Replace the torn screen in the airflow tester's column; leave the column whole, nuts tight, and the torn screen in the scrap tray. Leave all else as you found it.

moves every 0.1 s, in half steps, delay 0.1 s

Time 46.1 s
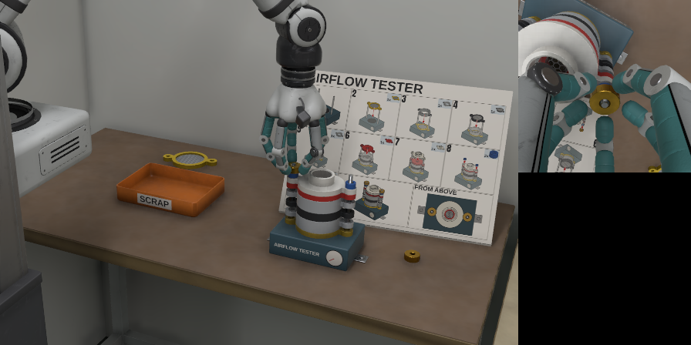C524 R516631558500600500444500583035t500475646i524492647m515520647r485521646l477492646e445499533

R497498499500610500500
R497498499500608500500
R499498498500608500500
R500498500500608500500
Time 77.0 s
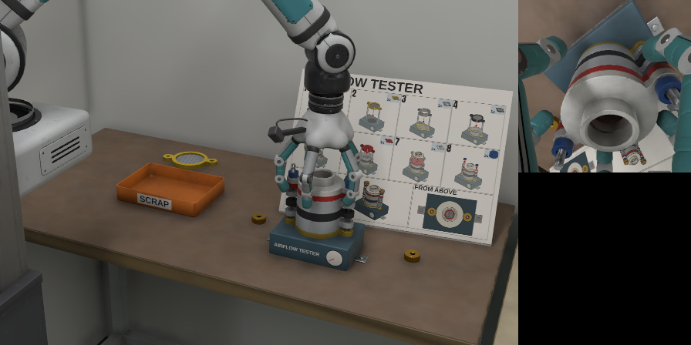C524 R527640551499600500540500592108t500438646i559481646m536550646r464550646l441481647e456507532

hold
R497498499t500505500i495502500m497496500r503496500l505502500
Rt500505500i495502500m497496500r503496500l505502500
Rt500505500i495502500m497496500r503496500l505502500
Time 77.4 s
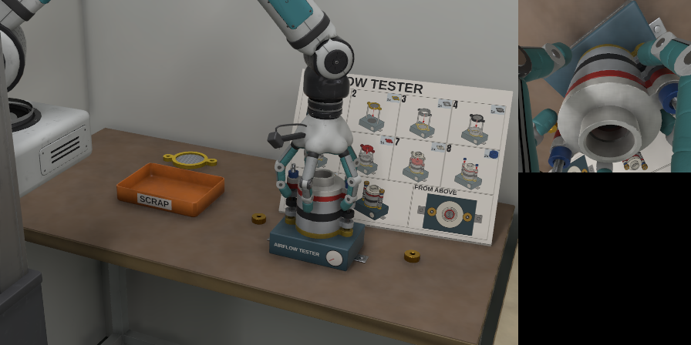C524 R527642551500600500540500592097t500444646i554482646m533546646r467546646l446482647e457508532

Rt500505500i495502500m497496500r503496500l505502500
Rt500504500i495502500m497496500r500500501l505502500
Rt500505500i495501500m499500500r500501500l505502500
Rt500504500i496501500m500501500l505501500
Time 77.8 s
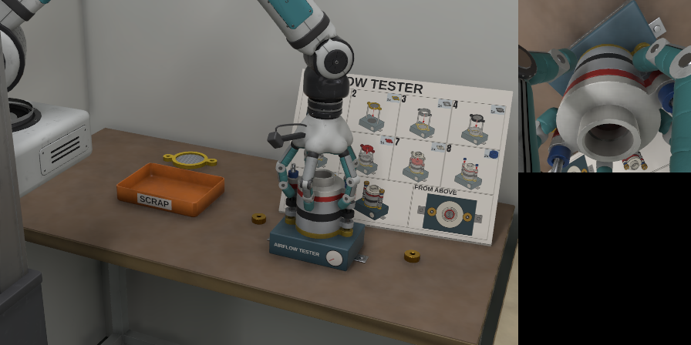C524 R527642551500600500540500592089t500450646i548485646m531542647r468544647l452485647e457508532

Rt500504500i496501500l505501500
R499498498t500504500i496502500l505501500
Rt500504500i496502500l501501500
Rt500504500i501500500
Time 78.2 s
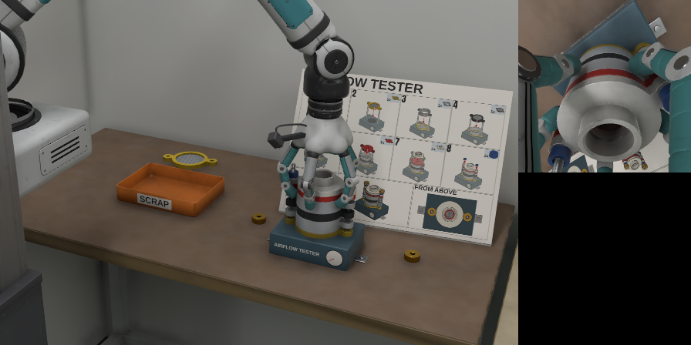C524 R527642551500600500540500592086t500455646i544486646m532544647r468544647l456486647e457508532

Rt500504500
Rt500504500i501499500
Rt500501500i497501500m498497500r501497500l504501499
Rt500506498i488504498m493490498r507490499l512503497
Rt500512496i481506495m487482496r512483496l520506494
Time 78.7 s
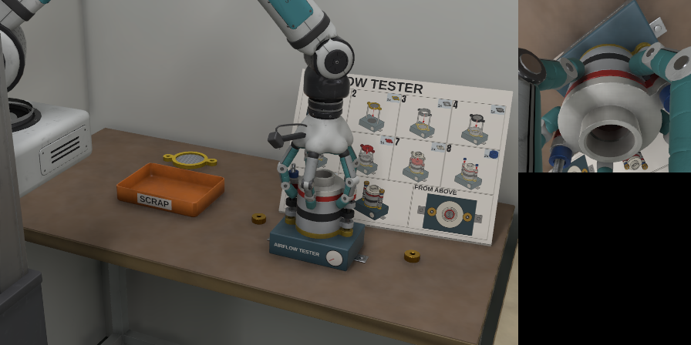C524 R527642551500600500540500592084t500458647i544486646m532544647r468544647l456486647e457508532

Rt500515495i479507493m486480494r514481495l522507493
hold
Rl521508493
R497494499
R498490501500502500500
R498482501
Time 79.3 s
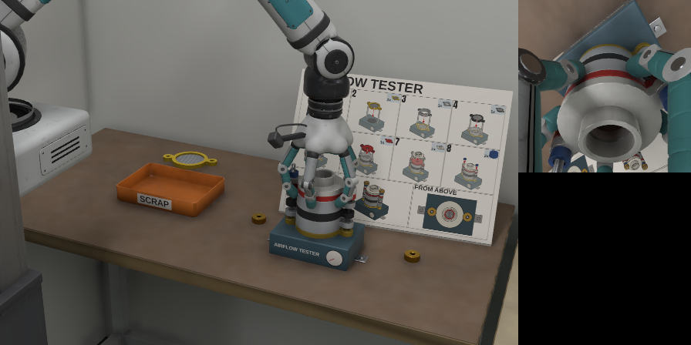C524 R527642551500600500540500592080t500460646i542486646m531542646r470543646l458486646e457508532

R497474499
R497458499
R497444499
R497436499
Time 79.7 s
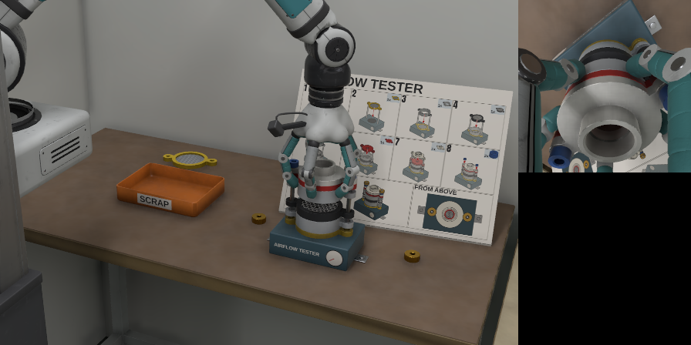C524 R527635551500600500541500591080t500460646i542486646m531542646r470543646l458486646e454506531

R497440499
R497454499
R499468498
R499482498i481508494
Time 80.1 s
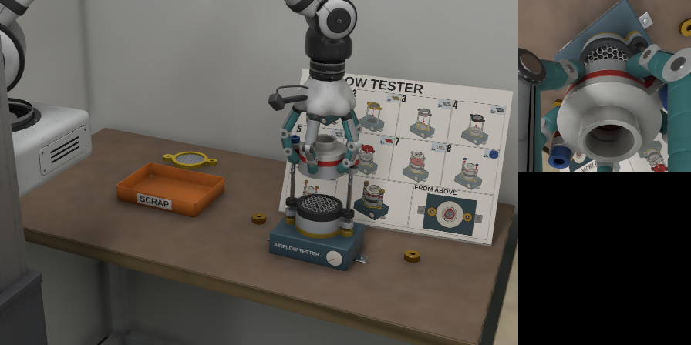C524 R527625551500600500541500591080t500460646i542486646m531542646r470543646l458486646e449501530

hold
hold
hold
R499486498
R504474494
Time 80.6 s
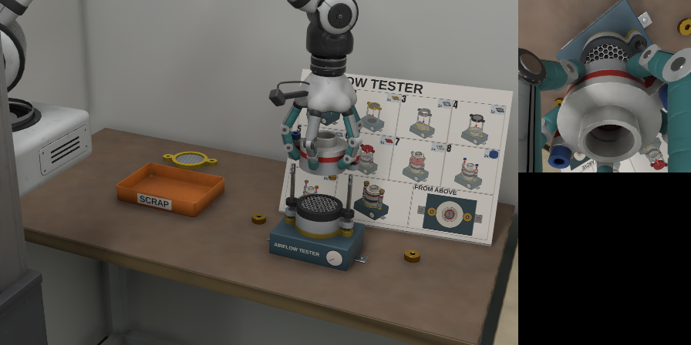C524 R527623551499600500541500591080t500460646i542486646m531542646r470543646l458486646e448500530

R517470483
R531478469i481509494l520509493
R551488454
R566494442
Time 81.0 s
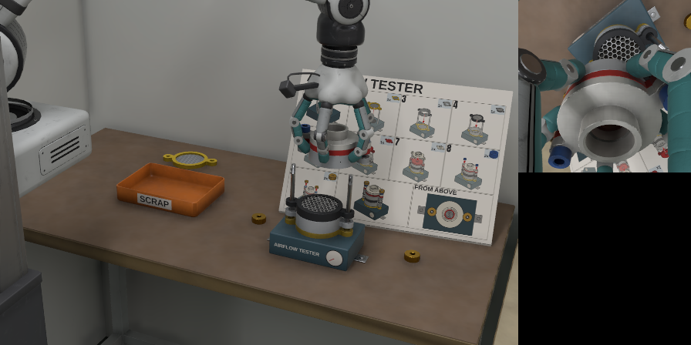C524 R533618546499600500541500591080t500460646i542486646m531542646r470543646l458486646e448500528

R574496435
R576498434
R576502434499500498500
R572510435
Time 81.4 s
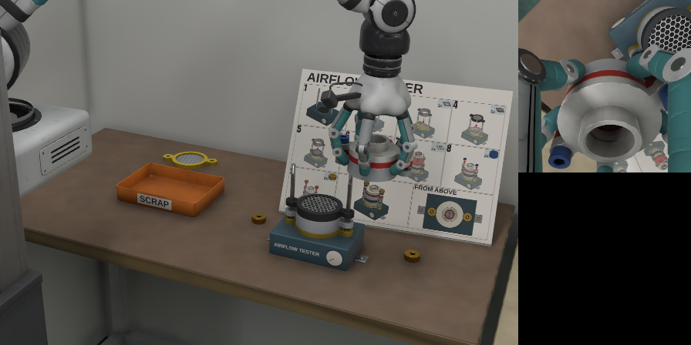C524 R549618533499600500541500591080t500460646i542486646m531542646r470543646l458487646e458508523

R562528443
R551548454
R534572471
R517590483
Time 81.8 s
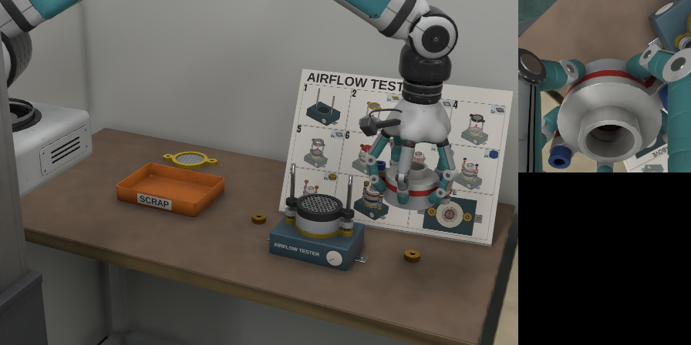C524 R562627521499600500541500591080t500460646i542486646m531542646r470543646l458487646e469519519

R504598494
R499596498
R497584499
R497570499
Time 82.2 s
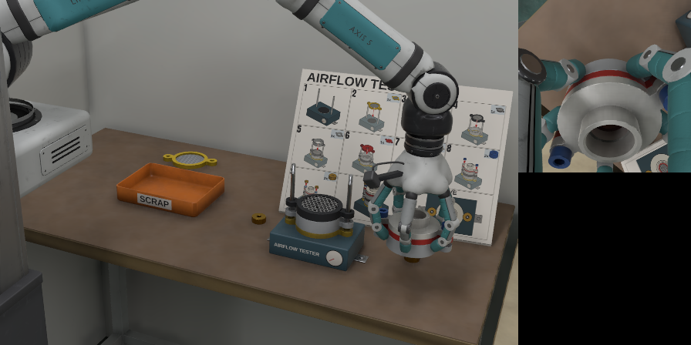C524 R564648520499600500541500591080t500460646i542486646m531542646r470543646l458487646e476531518

R497548499
R496530501
R498512501
Ri481510494r513481495
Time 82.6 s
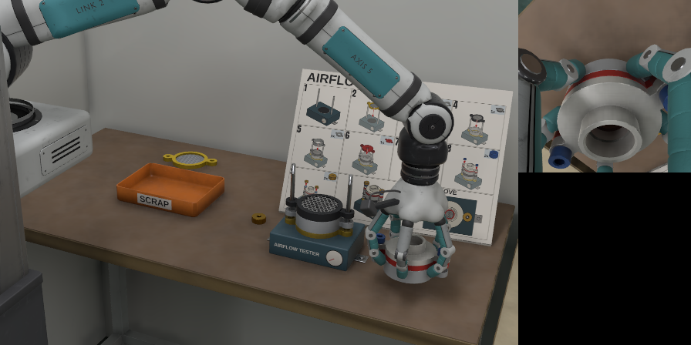C524 R563658520500600500541500591080t500460646i542486646m531542646r470543646l458487646e479538518

R497496499
hold
R497498499
R497508499
R497518499
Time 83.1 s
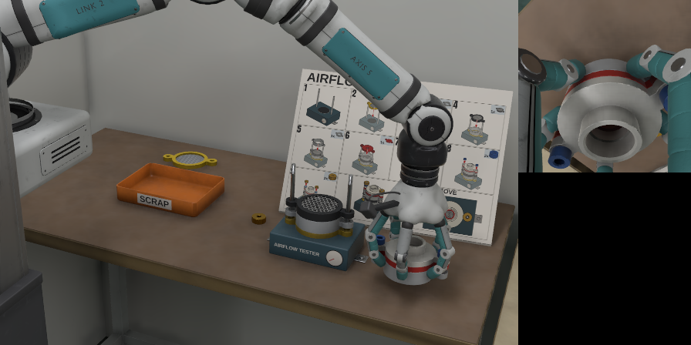C524 R564658520500600500541500591080t500460646i542486646m530542646r470543646l458487646e479538518

R498526501
R498526501
R498520501
R497512499
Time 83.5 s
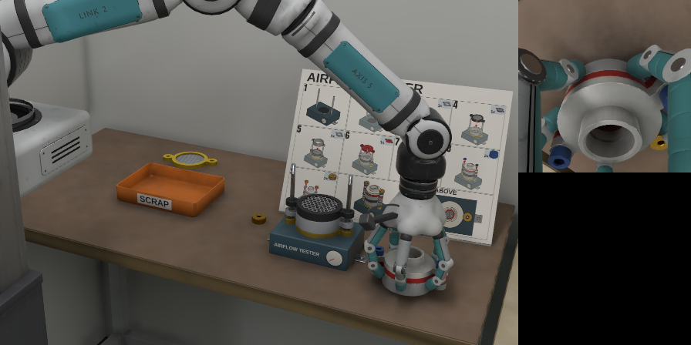C524 R564664520500600500541500591080t500460646i542486646m530542646r470543646l458487646e480542518

R497504499
Rl520510494
hold
R497500499t500510497i486507496m490485497r510486497l515508496
Rt500503499i495503499m497495499r504495499l505502499
R498498501t500499500i501500500m500500501r499500500l500499500
Rm500501500l499500500
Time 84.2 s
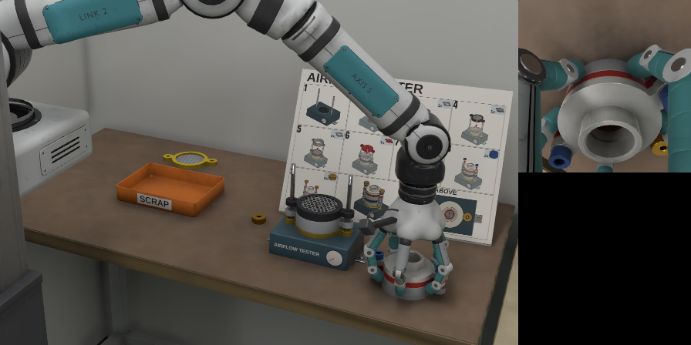C524 R564666520500600500541500591082t500459646i542486646m531543646r469543646l457487647e481543518

Rt500499500r499500500l499500500
R497498499t500499500i501500500m500500499r500501500
Rt500497500i503499500m502502500r499502500l497499500
Rt500491500i508498500m504505500r496505500l493498500
Rt500487500i510497500m506508500r494507500l490497500
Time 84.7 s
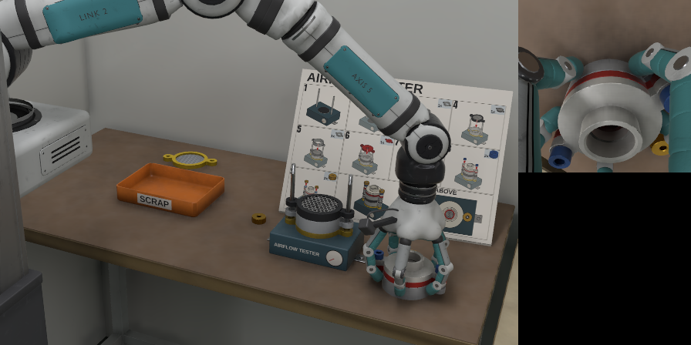C524 R564666520500600500541500591087t500456646i545485646m532545646r468545646l455485647e481543518

Rt500486500i511496500m507509500r493509500l489496500
Rt500488500i510497500m506507500r494508500l490497500
Ri506498500m503504500r497504500l494498500
Rm501500500r499501500
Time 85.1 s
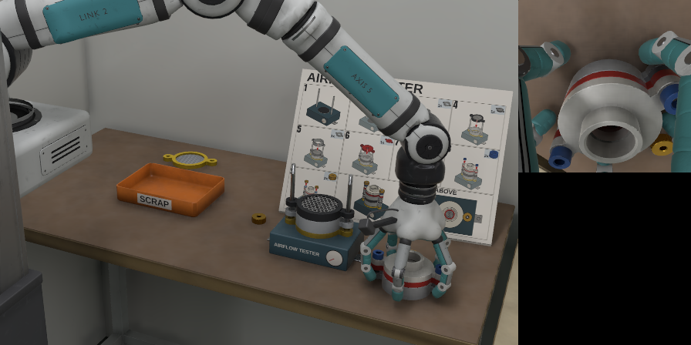C524 R564666520500600500541500591114t500440646i557482647m539554647r460555647l443482647e481543518

R498492501m499499500r501499500
R498478501m499498500r502498500
R497460499m498498500r502497500
R497434499m498497500r502497500
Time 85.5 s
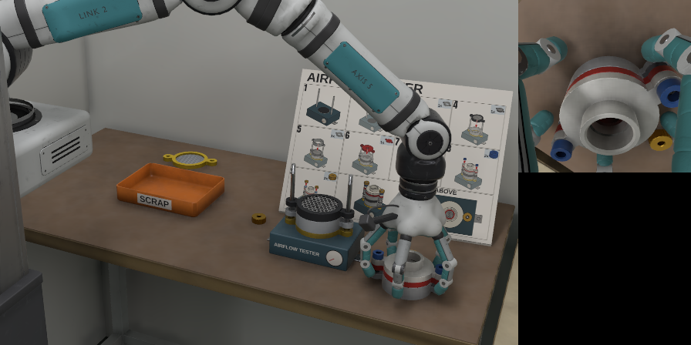C524 R564663520500600500541500591114t500438646i558481647m539554647r461554647l442481647e480542518

R496412501m498497500
R489400506r502498500
R480400514
R465406528m499499500
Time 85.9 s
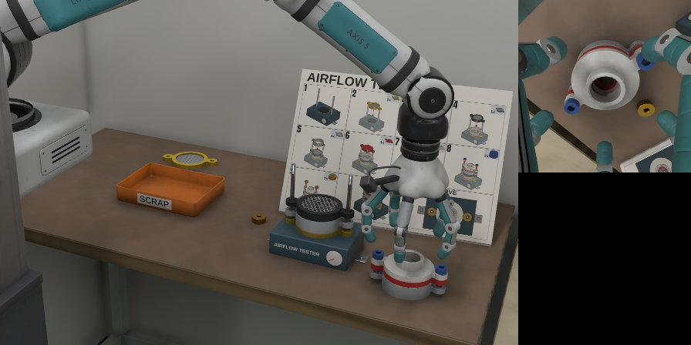C524 R562645521500600500541500591110t500438646i558481647m537551647r463551647l442481647e476531518

R451418539
R438434551r500499500
R430446558
R425452562
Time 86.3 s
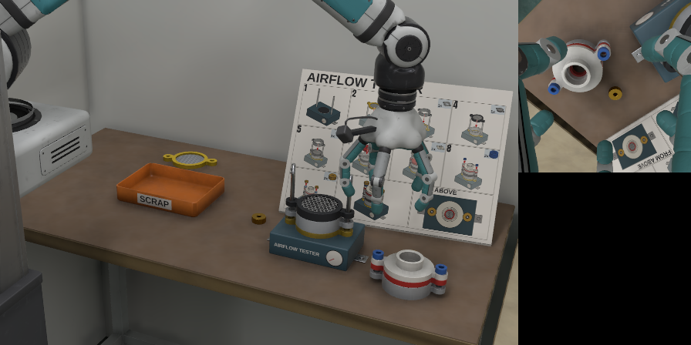C524 R552629530500600500541500591109t500438646i558481647m537550647r463551647l442481647e465515522

R425456562
R424458560
R427466557501498502500
R439486548
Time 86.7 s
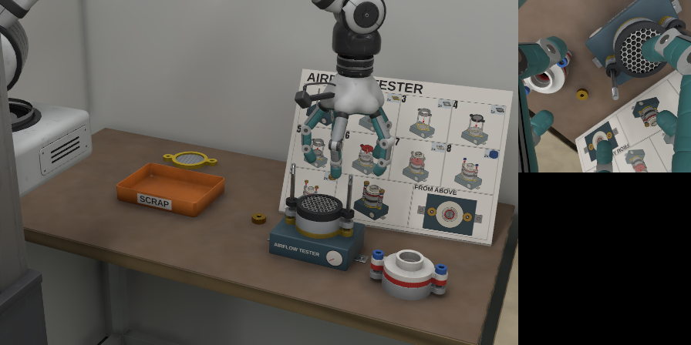C524 R536620543500600500541500591108t500438646i558481647m537550647r463550647l442481647e453503526

R454516538
R472552523
R484580510
R494596502
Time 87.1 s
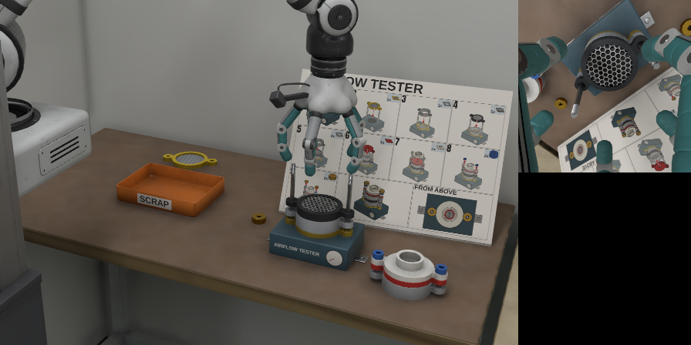C524 R527626550500600500540500592108t500438646i558481647m537550647r463550647l442481647e449501530

R497598499
R499586498
R499568498
R497546499
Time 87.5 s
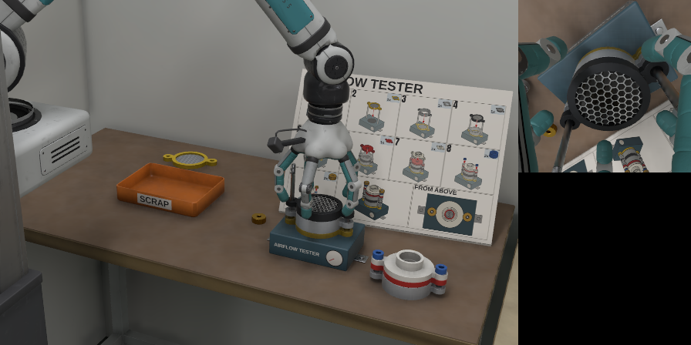C524 R527646551499600500540500592108t500438646i558481647m537550647r463550647l442481647e458509532

R497528499t500503500i498501500m499498500r502498500l502501500
R497512499t500505500i495502500m497496500r503496500l505501500
R497504499t500505500m497496500
Rt500505500i495501500m497496500r503496500l505501500
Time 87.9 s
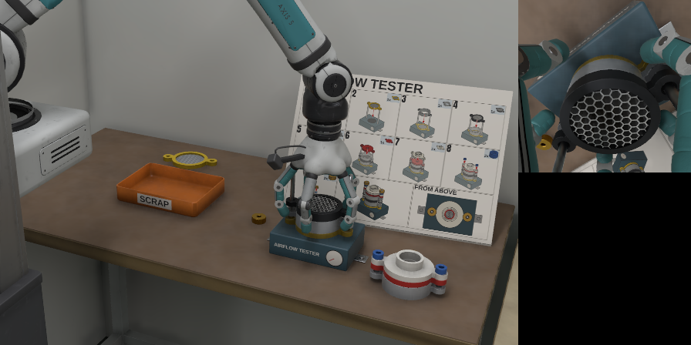C524 R527652551500600500540500592102t500441646i556482647m535548647r465548647l444482647e462513533

Rt500505500i495501500m497496500r503496500l505502500
Rt500505500i495501500m497496500r503496500l505502500
Rt500505500i495502500m497496500r503496500l505502500
Rt500504500i495502500m497496500r503496500l505502500
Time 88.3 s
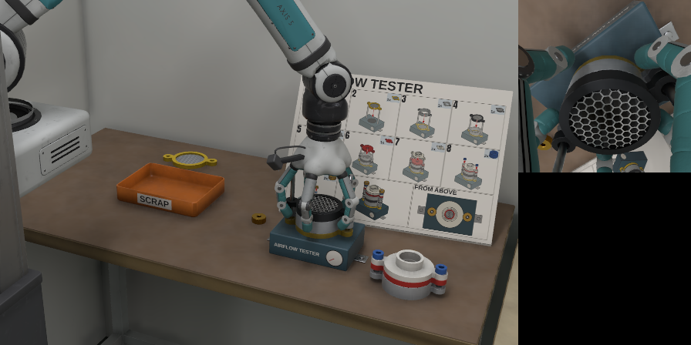C524 R527652551500600500540500592092t500447646i550483647m532544647r468544647l450483647e462513533

Rt500505500i495502500m500499500r500499500l505502500
Rt500504500i495502500m500501500l505502500
Rt500504500i495501500m500501500l505502500
Rt500504500i495501500l505502500
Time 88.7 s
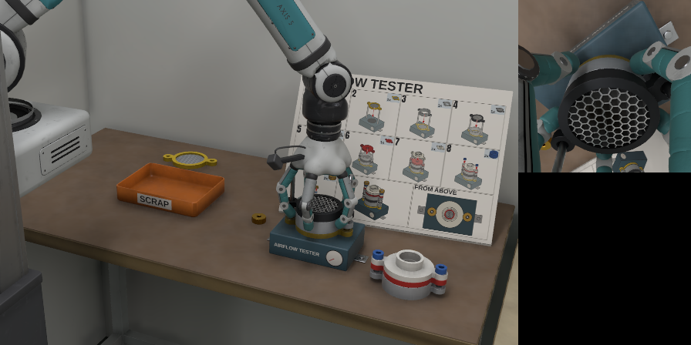C524 R527652551500600500540500592087t500453646i545486647m532543647r468543647l455486647e462513533

Rt500504500i499500500l501500500
Rt500504501i501500500
Rt500504501
Rt500505500
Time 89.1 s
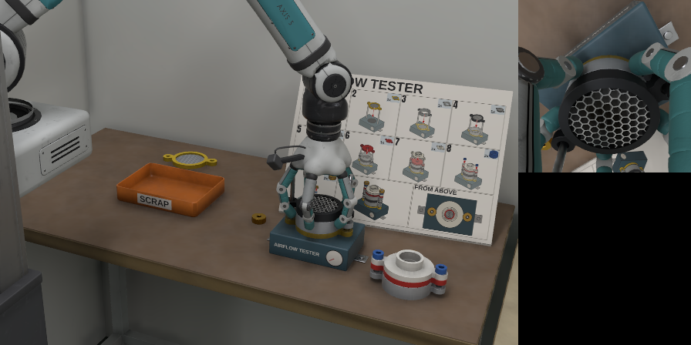C524 R527652551500600500540500592085t500457647i545486647m532544647r468543647l456486647e462513533

Ri494502498m497495499r504495499l507502498
Rt500509497i486504497m491487498r509488498l515505496
Rt500514495i478507494m486480495r515480495l522507493
Rt500515494i479507493m485480494r515480494l522507493
Rr514480494
R497496499i480508493l521508493
R497494499i480508494
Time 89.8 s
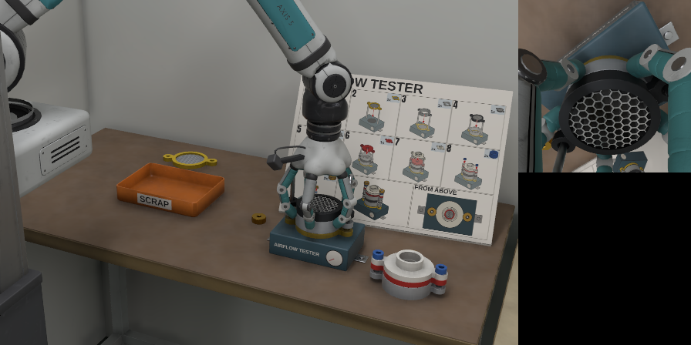C524 R527652551500600500540500592080t500460646i542486646m530542646r469542646l458486646e462513533

R498488501500498500500
R498478501
R497466499
R497450499
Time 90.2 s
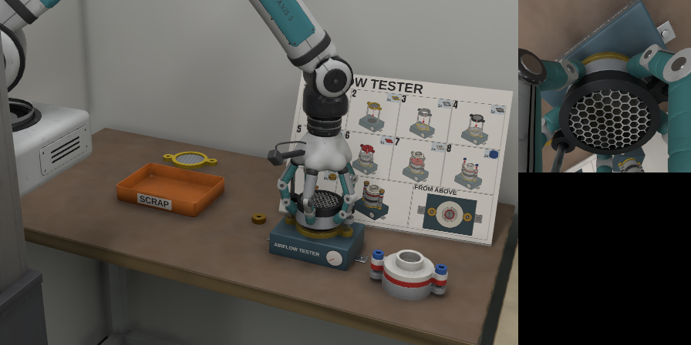C524 R527649551500600500539500592080t500460646i542486646m530543646r469542646l458486646e461512533

R499434498
R497426499
R497424499i481509494l520509493
R497428499
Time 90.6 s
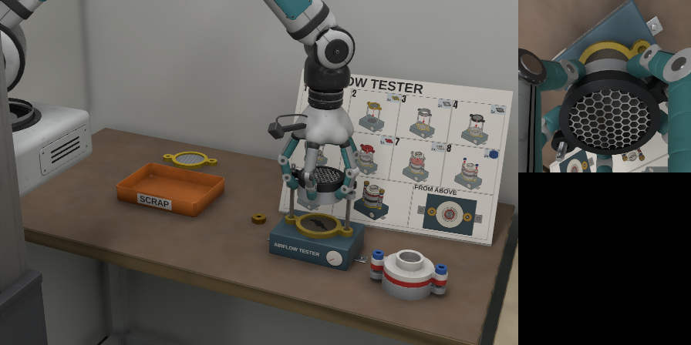C524 R527636551500600500539500592080t500460646i542486646m530543646r469542646l458486646e455506532

R499438498
R499454498
R498470501
R498486501
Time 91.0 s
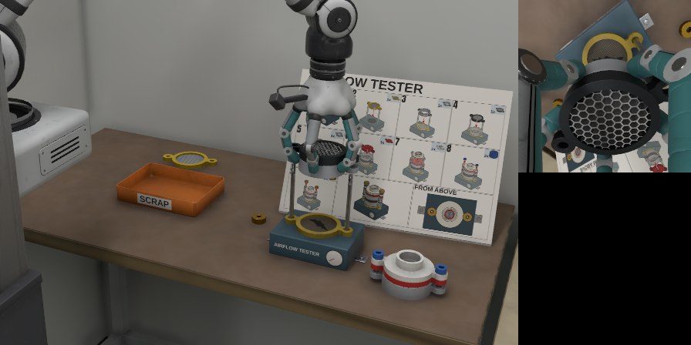C524 R527624551500600500539500592080t500460646i542486646m530543646r469542646l458486646e449501530

hold
hold
hold
R493484498l520510493
R487472500
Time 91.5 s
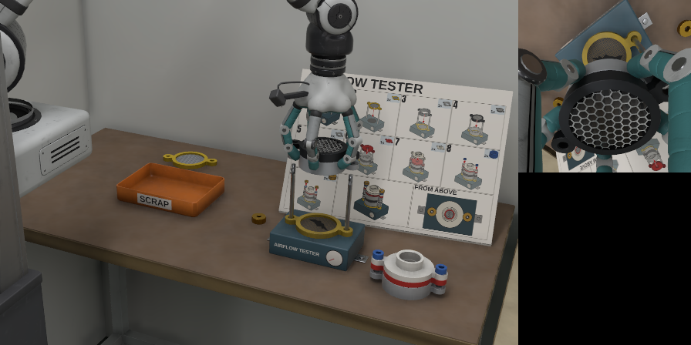C524 R527623551499600500539500592080t500460646i542486646m530543646r469542646l458486646e448500530

R469470503
R447478507
R421488512
R401494515
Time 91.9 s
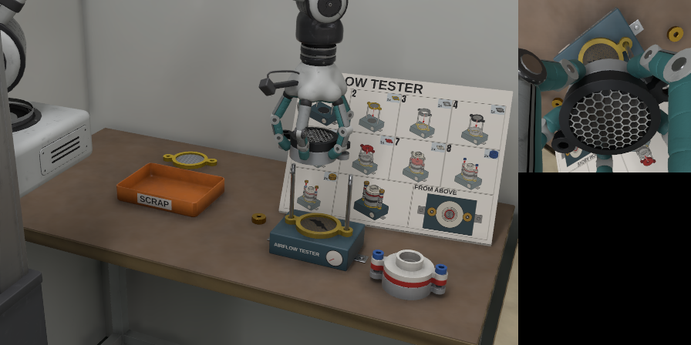C524 R521619552500600500539500592080t500460646i542486646m530543646r469542646l458487646e442496529

R391498516
R391504516
R400520513i481510493m487480494l519511493
R414540510
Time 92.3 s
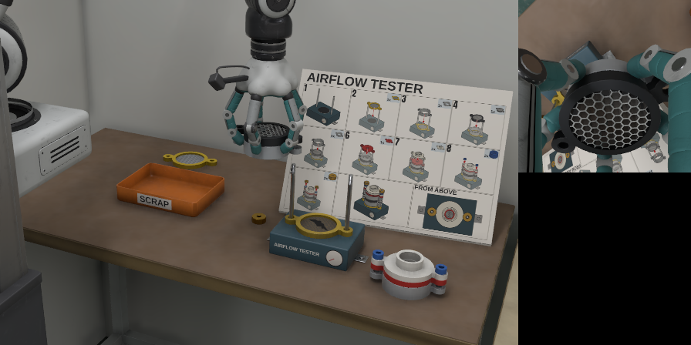C524 R500619555500600500539500592080t500460646i542486646m530543646r469542646l458487646e428489528

R437566508
R460588506
R482602502
R494604500
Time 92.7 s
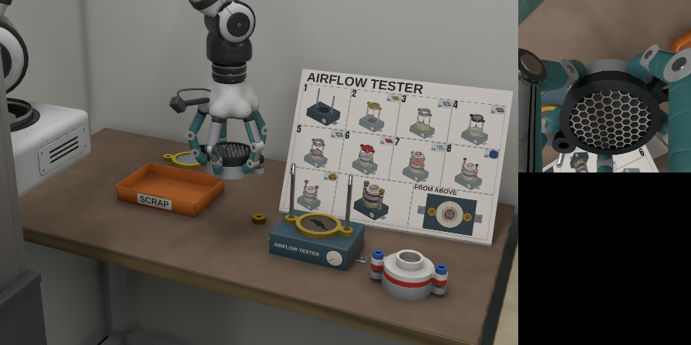C524 R486632557500600500539500592080t500460646i542487646m531543646r470543646l458487646e428490531

R500596500
R500580500
R499556498i482511494r513480494
R499534498
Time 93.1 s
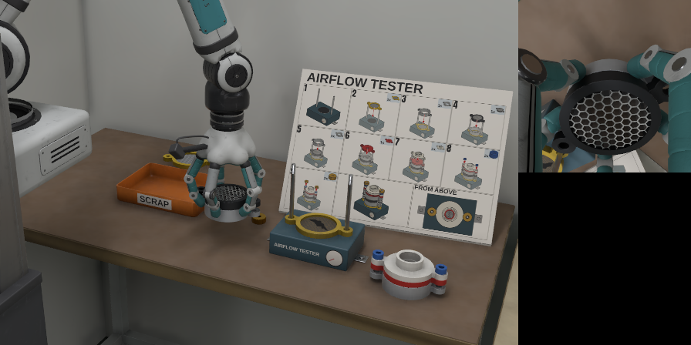C524 R485653558499600500539501592080t500460646i542487646m531543646r470543646l458487646e444499538

R499514498
hold
hold
R499498498
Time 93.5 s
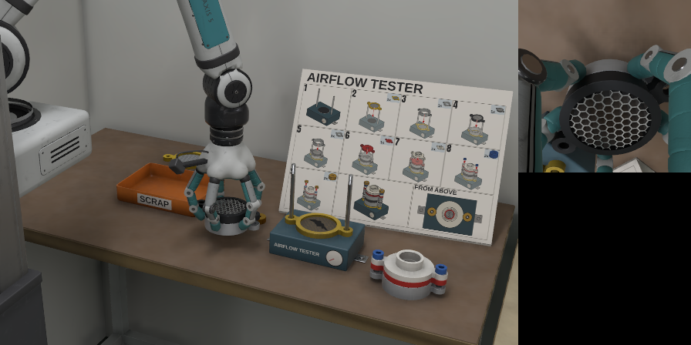C524 R485658558499600500539500592081t500461646i542487646m531543646r469543646l458487646e447502540

R499500498
R499510498
R499520498
R498526501
R498528501
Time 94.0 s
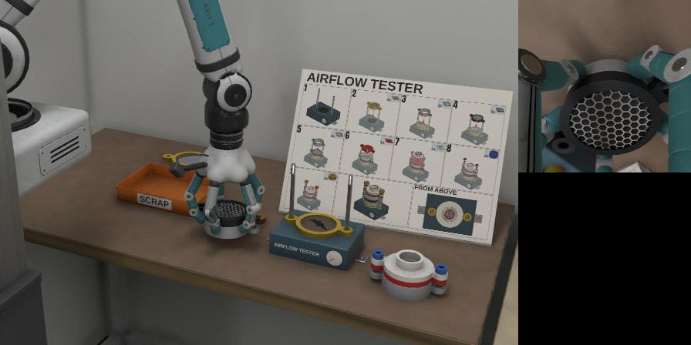C524 R485660558500600500539500592081t500461646i542487646m531543646r469543646l458487646e449504541

R497522499
R499514498
hold
R499500498t500513496i482511494m486481494r513479494
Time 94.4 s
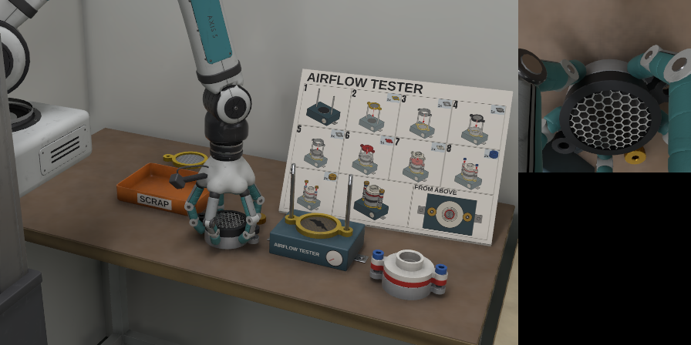C524 R485665558499600500539500592081t500461646i542487646m531543646r469543646l458487646e453507542

hold
Rt500509497i486508496m489485496r510484496l514508495
Rt500503499i495503499m497495499r504495499l505503499
Rt500499500i500499500m501500500r501500500l499500500
Ri501499500r500501500
Rt500499500m501500500
Rt500499500i501500500l499500500
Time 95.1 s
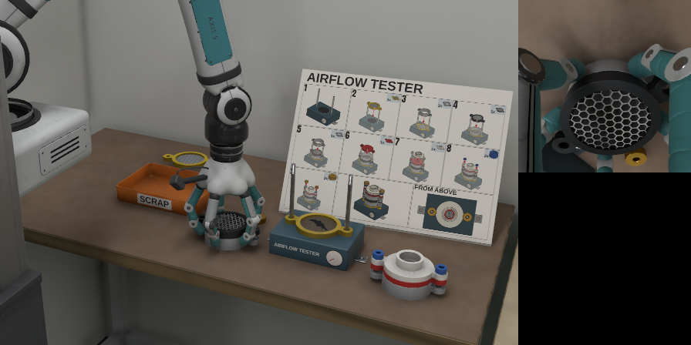C524 R485666558500600500539500592085t500459646i544486646m532545646r468545647l456487646e453508542

Rt500497500i503500500m501502500r498502500l497499500
Rt500491500i507498500m504505500r496505500l493497500
Rt500486500i510497500m506508500r493508500l490496500
Rt500485500i511496500m507509500r493509500l489496500
Rt500488500i509496500m506507500r494507500l490497500
